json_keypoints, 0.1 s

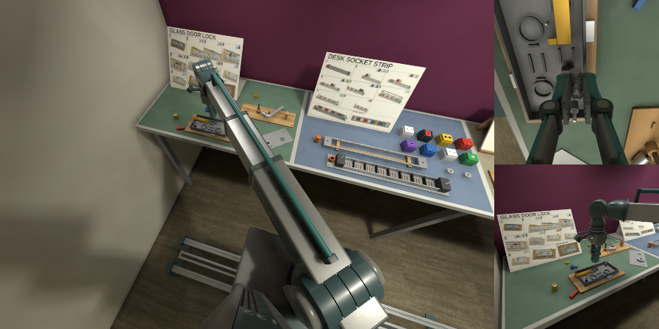R 630 547 959, 1 -1 -100, 100 -1 1, 11. Camera 19 189 1642, 48 14 -86, 29 -96 0
{"arm": {"points": [628.8, 547.4, 1078.8, 614.3, 546.9, 958.6, 645.3, 546.6, 958.9]}}

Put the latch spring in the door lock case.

{"arm": {"points": [618.3, 560.2, 1057.8, 608.9, 559.9, 937.7, 628.9, 559.8, 937.8]}}
